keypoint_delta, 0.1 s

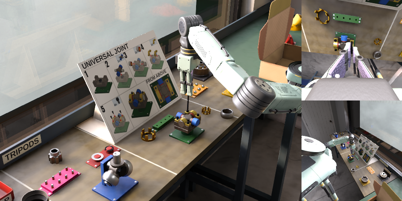R 137 710 1352, 0 100 0, 50 0 87, 4. Base. Camera 876, 0 49 87, 100 0 0

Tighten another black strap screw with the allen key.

R501500501496500510504500490
